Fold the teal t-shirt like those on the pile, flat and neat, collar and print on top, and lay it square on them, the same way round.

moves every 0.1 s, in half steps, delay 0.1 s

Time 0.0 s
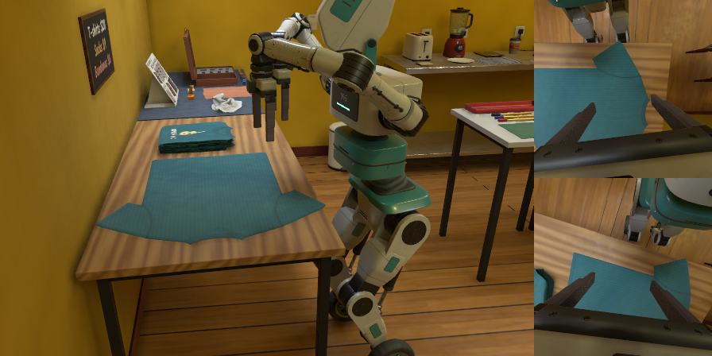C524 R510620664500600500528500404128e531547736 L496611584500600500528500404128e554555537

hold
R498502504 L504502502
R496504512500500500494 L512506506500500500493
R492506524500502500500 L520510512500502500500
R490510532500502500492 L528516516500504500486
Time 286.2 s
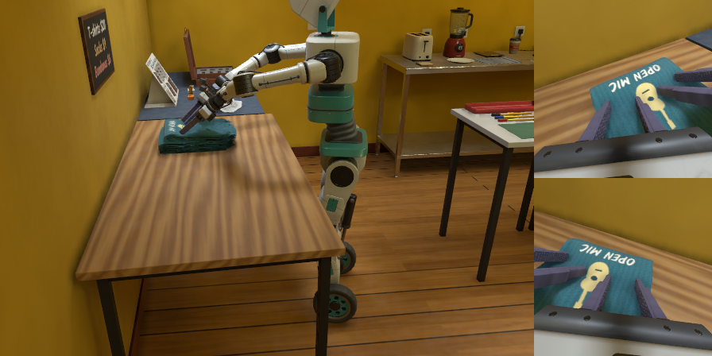C524 R398661778429564471462500593055e508589830 L403661747425564513517500599056e479592672

R500510500
R500510500 L500504500
R500510500 L500504500
R500510500 L500504500
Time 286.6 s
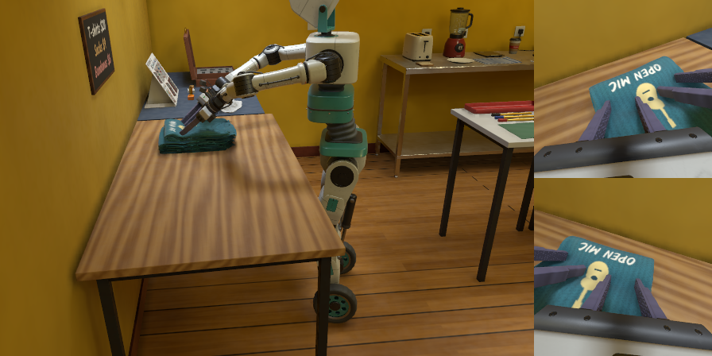C524 R398663778429564471463500593055e508591830 L403662747425564513517500599056e480593673

R500510500 L498504501
R500510500 L498504501
R500508500 L500506500
R500506500
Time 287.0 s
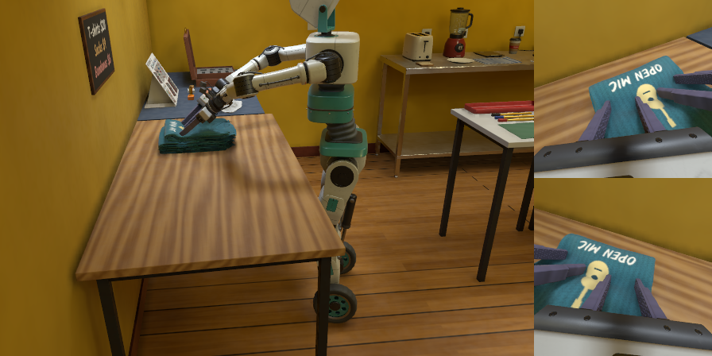C524 R398665778429564471462500593055e508592829 L403663747425564513517500599056e480593673

R500506500 L500504500
R500508500 L500504500
L500504500
hold
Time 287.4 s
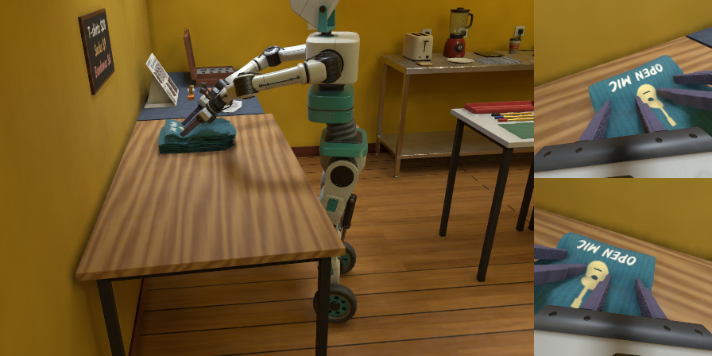C524 R398666778429564471462500593055e508592829 L403664747425564513517500599056e480594673

hold
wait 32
R500496500 L500498500
R500490500 L500492500
R500482500 L500486500
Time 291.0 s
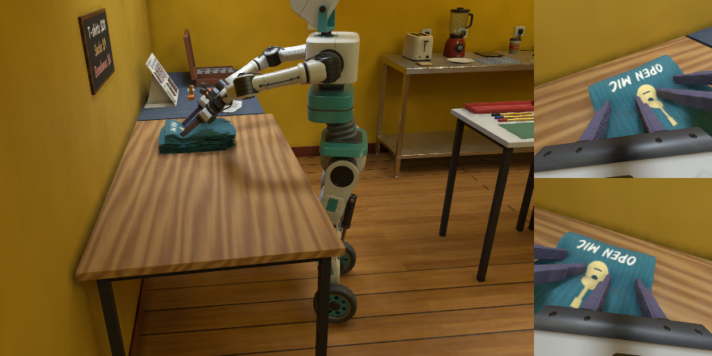C524 R398666778429564471462500593055e508592829 L403664747425564513517500599056e480594673

R500476500 L498482501
R497470499 L497478499
R497466499499498498500 L497476499
R497468499 L497476499
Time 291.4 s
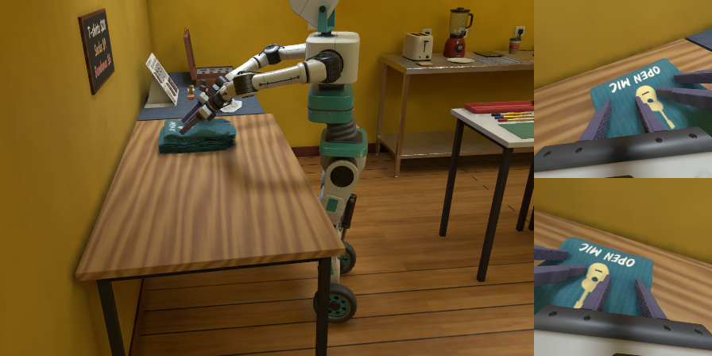C524 R398661778429564471463500593055e508590830 L403660747425564513517500599056e479592672

R496470500 L497476499
R490472498 L492472497501500502500
R486472498501500502500 L485472497
R478474496499500503500 L476476497499500503500
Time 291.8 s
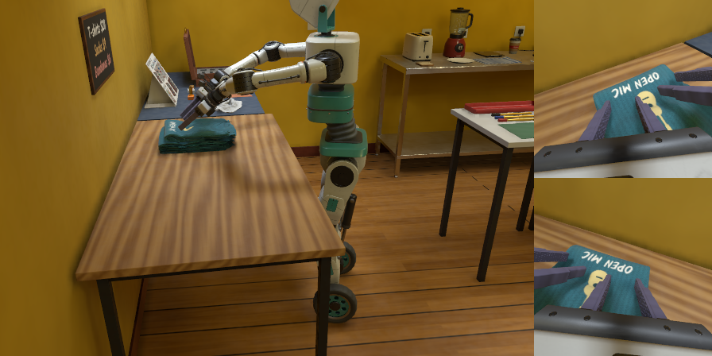C524 R397654778430565471462500592055e508586831 L402654747424564513517500599056e479589671

R470480495499500503500 L471480497499500503500
R469490496499500503500 L470488498502500504500
R469498496499500503500 L468496494500500504500
R470500495498500505500 L470500495500500504500
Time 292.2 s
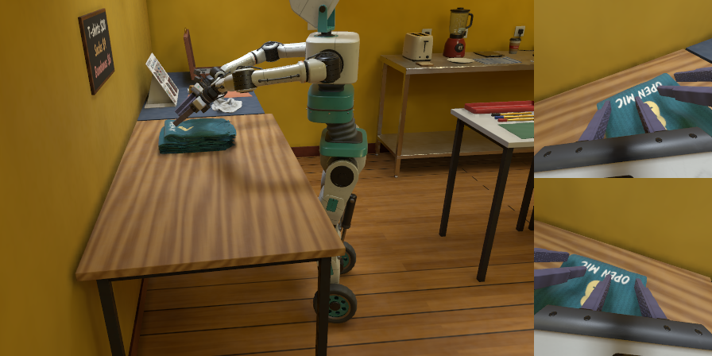C524 R392650777429563470462500592055e506587827 L397650746423563513517500599056e479588672

R473502496 L474500498502500504500
R479500497 L481500498502500504500
R486500498499500503500 L487500497
L492500497
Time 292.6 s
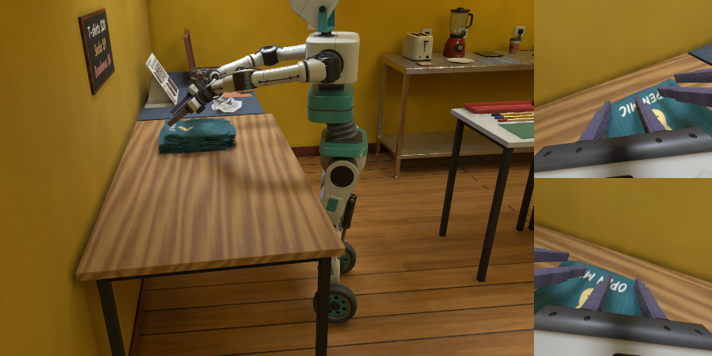C524 R386650776427562470461500592055e504591820 L390650745421560513517500599056e479589673

R498500501
hold
hold
R500504500 L502504499
R500508500 L503510501
